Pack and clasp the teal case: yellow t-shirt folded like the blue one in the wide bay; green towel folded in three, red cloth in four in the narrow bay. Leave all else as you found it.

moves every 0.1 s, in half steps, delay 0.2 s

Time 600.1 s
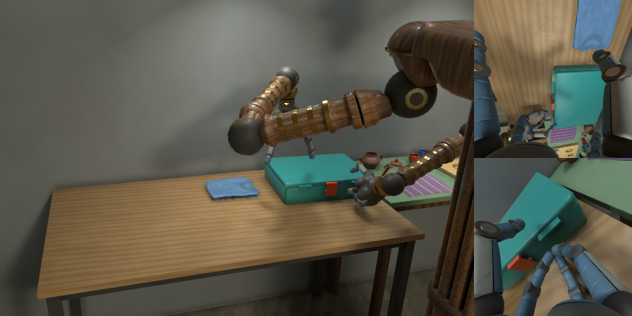C521 R627704681479550584512587452083t500415679i510500679m500518679r491501678e729633665 L547652661506599515414497551195t500610679i646500657m500390679r354500658e507606555

R518494510 L480490435500500500500
R514494512 L482492439
R510494512 L485494448500500500500
R506494512 L489496458
R504494510 L491498466
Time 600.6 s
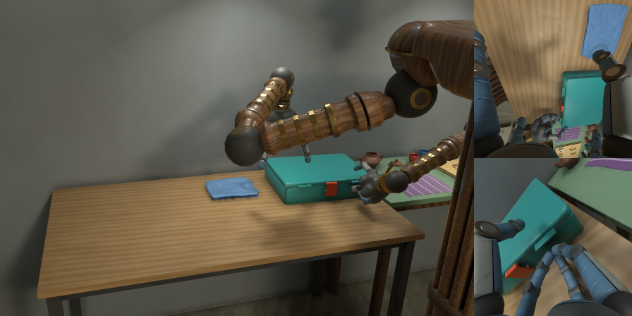C521 R631703685480550584512587452083t500415679i510500679m500518679r491501678e733631666 L540650644505598517414496551195t500610679i646500657m500390679r354500658e507607537

R504496508 L493498474
L498498486
hold
hold
L502498498
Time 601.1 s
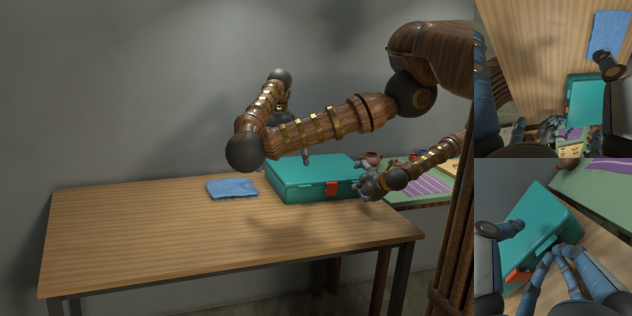C521 R631702686480550584512587451083t500415679i510500679m500518679r491501678e734630667 L539650639506599516414496551195t500610679i646500657m500390679r354500658e507608531

hold
R502496498
R502496500
R502496502
R502496504
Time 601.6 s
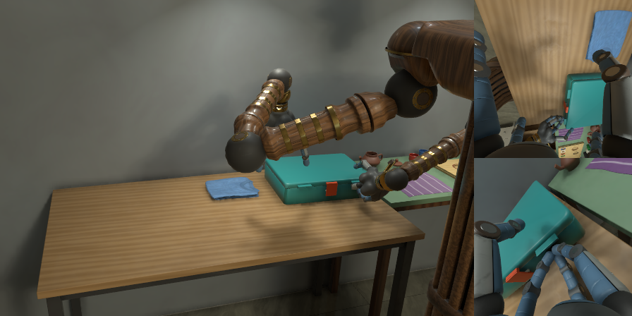C521 R631702686480550584512587451083t500415679i510500679m500518679r491501678e734630667 L539650639506599516414497551195t500610679i646500657m500390679r354500658e507608531

R502494502
R502492500
R502492500
R502492500
R502492500
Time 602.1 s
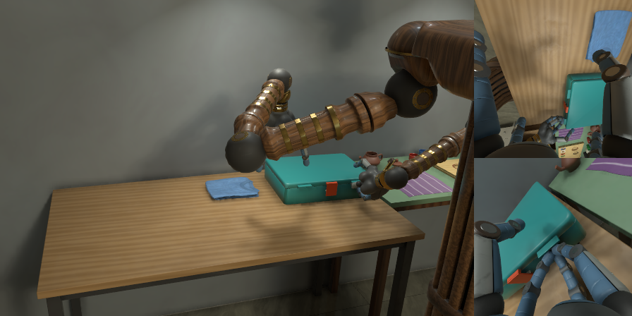C521 R631701687480550584512587451083t500415679i510500679m500518679r491501678e734629668 L539650639506599516414497551195t500610679i646500657m500390679r354500658e507608531

R502492500i500499500r499498501
R502492498i499497500
R502492498r499496501
Ri499496500
Ri499495499r499495500
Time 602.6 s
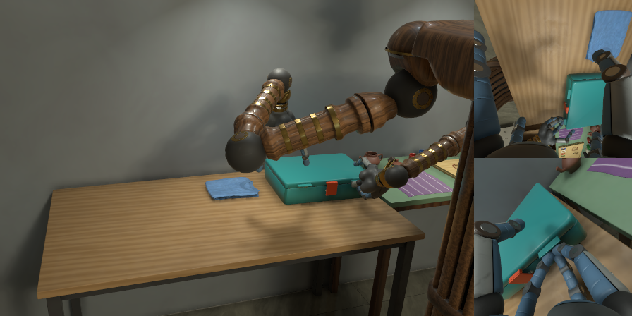C521 R631699687480550584512587451083t500415679i510501679m500518679r490501679e734629668 L539650639506599516414497551195t500610679i646500657m500390679r354500658e507608531

Ri498494498r500494499
hold
hold
R502494500
R502492500
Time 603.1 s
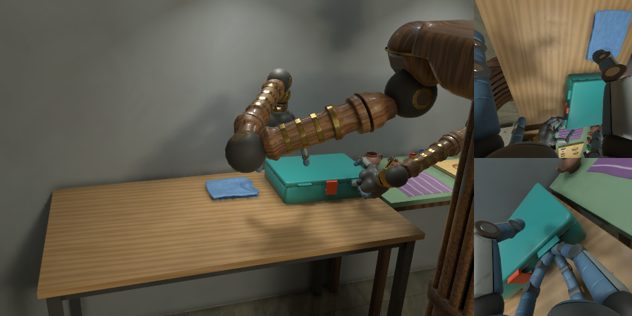C521 R631699687480550584512587451083t500415679i510498678m500518679r490498679e734629668 L539650639506599516414497551195t500610679i646500657m500390679r354500658e507608531

R502492500
R502492500
hold
R502494498
R502492498
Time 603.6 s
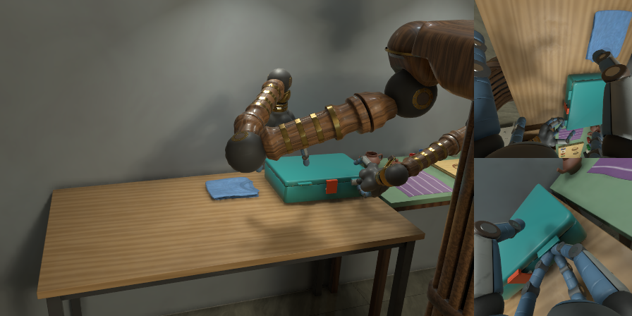C521 R631698688480550584512587451083t500415679i509498678m500518679r490498679e734628668 L539650639506599516414497551195t500610679i646500657m500390679r354500658e507608531

hold
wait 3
R502498496
R502500496
R502502498
R502504498
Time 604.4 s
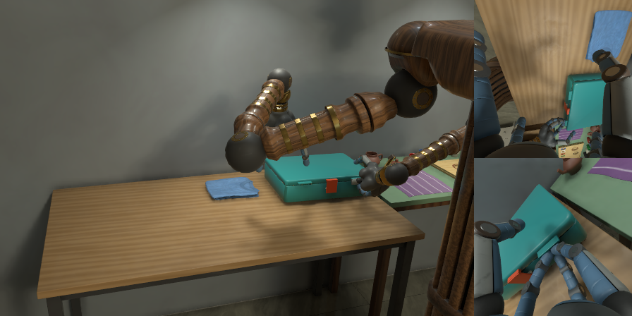C521 R631698688480550584512587451083t500415679i509498678m500518679r490498679e734628668 L539650639506599516414497551195t500610679i646500657m500390679r354500658e507608531

R502504498
R502504498
R502504498
R502504498
R502504498
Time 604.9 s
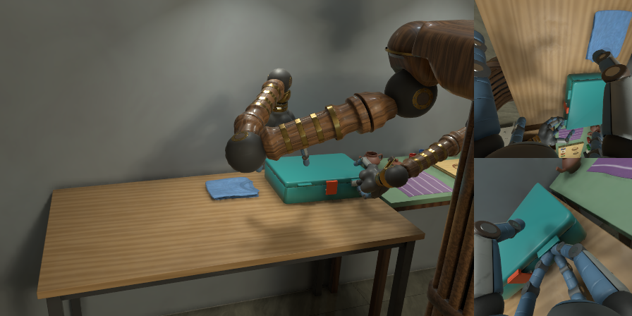C521 R631700687480550584512587451083t500415679i509498678m500518679r490498678e734629668 L539650639506599516414497551195t500610679i646500657m500390679r354500658e507608531

R502504498
R502504496
R504504494i501507501r500507501
R504502492i502511502r500511501
R504502490i502511502r501511501
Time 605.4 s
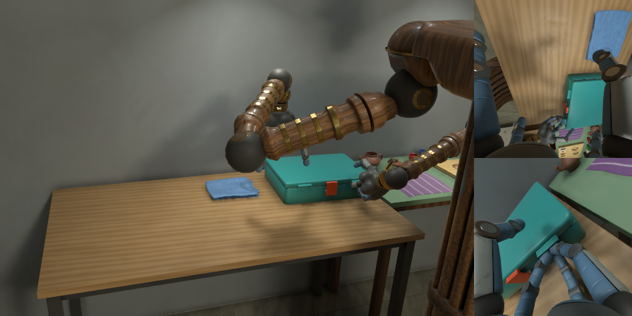C521 R631701687480550584512587452083t500415679i509496678m500518679r490496678e734630667 L539650639506599516414497551195t500610679i646500657m500390679r354500658e507608531

R504502490i500501500r501501500
R502500492i499496499r501496499
R502496488i498495499r501495499
R505492480i499497499
R505486470m500499499
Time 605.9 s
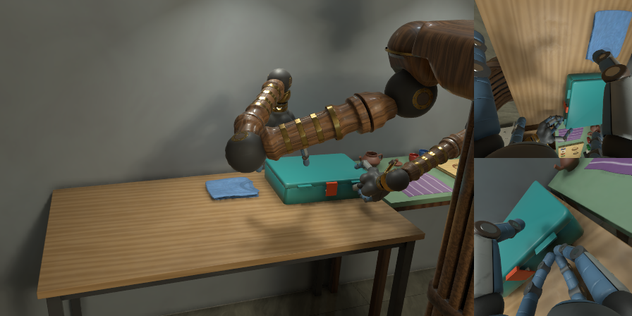C521 R631702685480550584512587452084t500415679i510502679m500518680r490502679e734630667 L539650639506599516414497551195t500610679i646500657m500390679r354500658e507608531

R505480464
R505474462
R505472466
R503470470498500500500
R503468470496500498500
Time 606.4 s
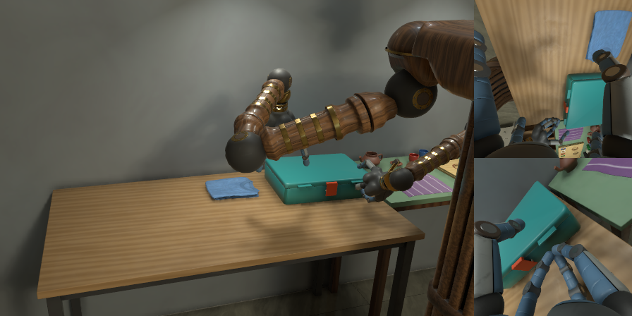C521 R632697676479550584512587451082t500415679i510500679m500517679r491500679e733631666 L539650639506599516414497551195t500610679i646500657m500390679r354500658e507608531

R503466472
R501464474498500500500
R501460476496500500500
R501460478
R500468484498502500500
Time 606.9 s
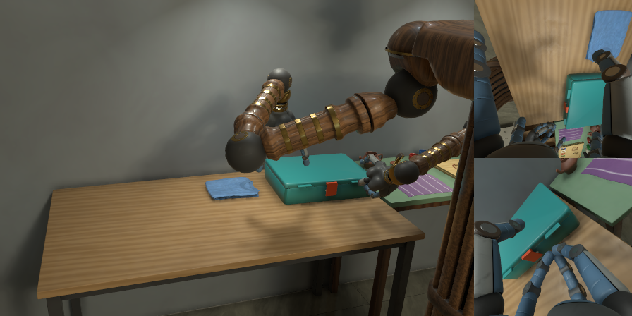C521 R632688669480553582513585449082t500415679i510500679m500517679r491500679e732631667 L539650639506599516414497551195t500610679i646500657m500390679r354500658e507608531

R500476490
R502486494
hold
hold
hold
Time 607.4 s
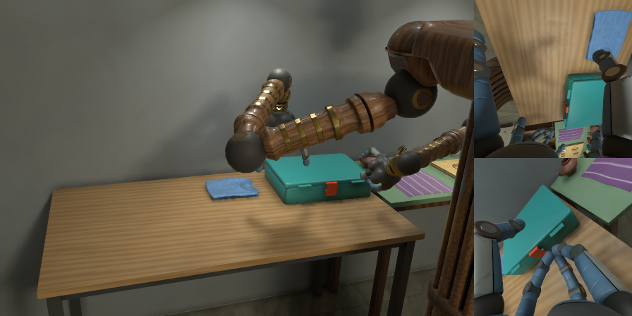C521 R632681665481554582513584447082t500415679i510500679m500517679r491500679e730630667 L539650639506599516414497551195t500610679i646500657m500390679r354500658e507608531

R502494494498500500500t500530500i563500511m500536500r436500511
R502488490t500525500i625500488m500538500r375500488
R504480488498500500500t500512500i624500476m500541500r376500475
R504474484496500498500t500492499m500531499r428500474
R505470480494500498500t500485500m500525500r475500484
R503470480494500500500t500483500i509500492m500522500r492500493
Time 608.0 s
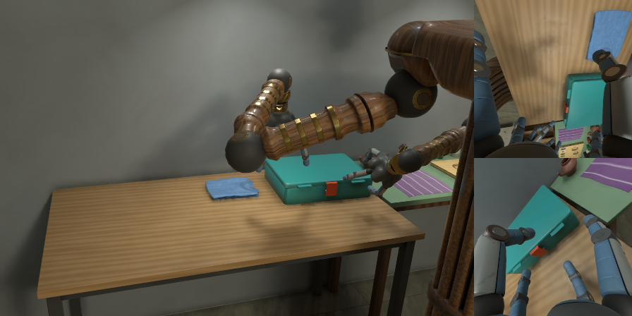C521 R632678664481556581513583446100t500437679i628500671m500557679r373500672e730630667 L539650639506599516414497551195t500610679i646500657m500390679r354500658e507608531

R502478484496500500500t500482500m500519500r492500493
R502484490t500482500i505500496m500519500
R502488490498500500500t500483500i503500497m500518500r490500491e502514490
R502492488498498500500t500483500i504500496m500518500r495500496e521556457
R502492488498500500500t500486500m500517499r496500496e536596421
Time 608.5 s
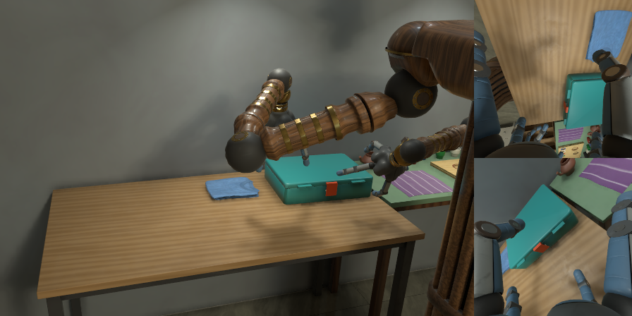C521 R632672659481559578514580442161t500409679i644500660m500590680r358500661e729631666 L539650639506599516414497551195t500610679i646500657m500390679r354500658e507608531

R504486490t500491500r498500498e533604405
R504478488500500500500t500494500e518582418
R504476484498500500500e506574416
R502474482496500500500e497578398
R503472480496500500500e487578386
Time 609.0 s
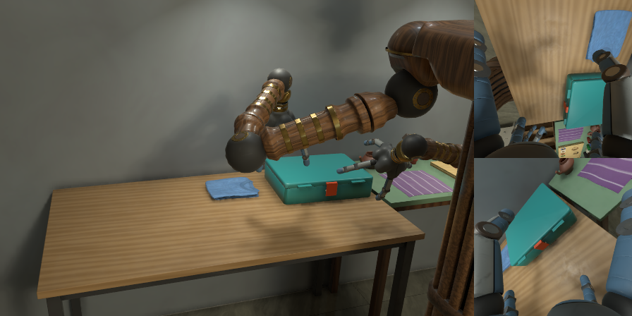C521 R633669656481562576515578440196t500390679i646500657m500610679r354500657e736655644 L539650639506599516414496551195t500610679i646500657m500390679r354500658e507608531

R503470476496500500500e475570383
R503470474496502500500e465560383
R503468474496502500500e457550385
R501468476496500500500e451540389
R501472476498500500500e451530401
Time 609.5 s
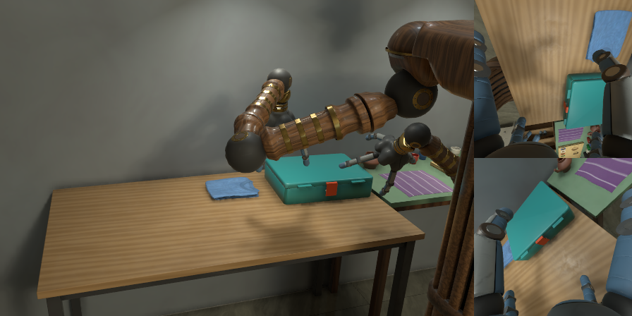C521 R633661650483567572516574435196t500390679i646500657m500610679r354500657e729673612 L539650639506599516414497551195t500610679i646500657m500390679r354500658e507608531

R503474478498500500500e454520419
R502478482498500500500e460512433
R502484486e469504449
R502490488500502500500e479502465
Re486502484
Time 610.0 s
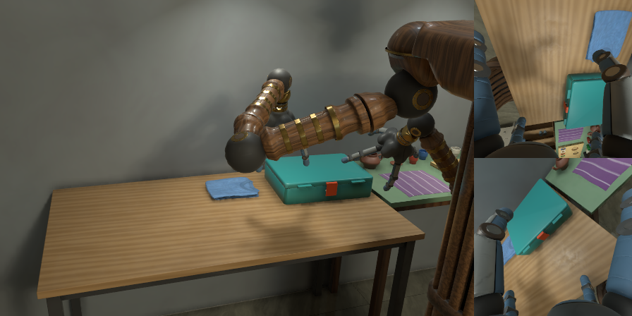C521 R633654645483571569517571431196t500390679i646500657m500610679r354500657e718679591 L539650639506599516414497551195t500610679i646500657m500390679r354500658e507608532

hold
hold
hold
hold
hold
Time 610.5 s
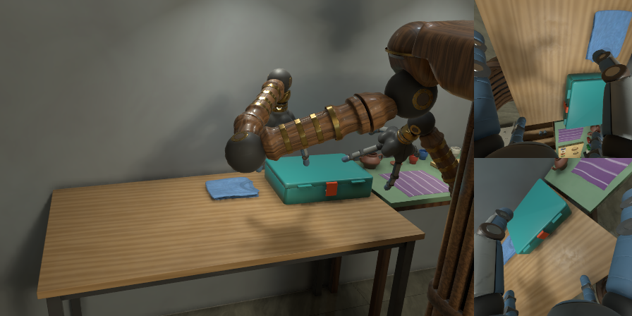C521 R633654644484571569516571431196t500390679i646500657m500610679r354500657e716679588 L539650639506599516414497551195t500610679i646500657m500390679r354500658e507608532

hold
hold
hold
hold
hold
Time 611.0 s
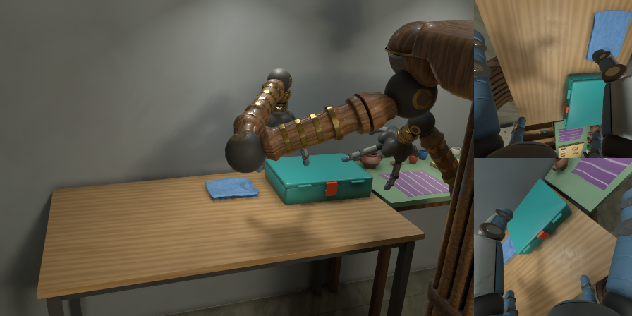C521 R633654644484571569516571431196t500390679i646500657m500610679r354500657e716679588 L539650639506599516414497551195t500610679i646500657m500390679r354500658e507608532

hold
hold
hold
hold
hold
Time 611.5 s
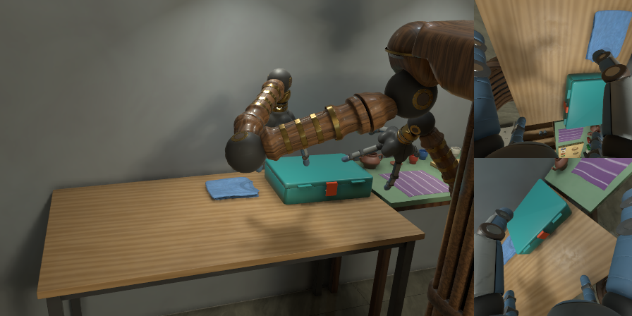C521 R633654644484571569516571431196t500390679i646500657m500610679r354500657e716679588 L539650639506599516414497551195t500610679i646500657m500390679r354500658e507608532

done
